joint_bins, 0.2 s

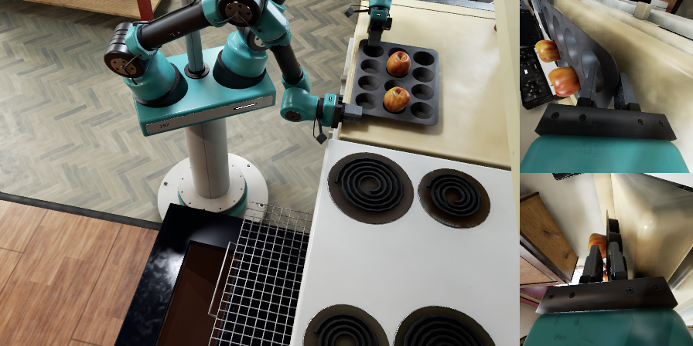R joints -58 65 113 -1 -72 80, 433 385 944, 49 87 1, 1 1 -100, 15. L joints 96 10 137 -130 -63 99, 156 581 942, 70 -39 -59, -50 32 -81, 29. Camera 1237 -217 1987, -54 20 -82, 32 95 2

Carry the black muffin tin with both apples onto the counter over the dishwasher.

128 128 129 129 126 128 41 128 128 127 128 127 129 97
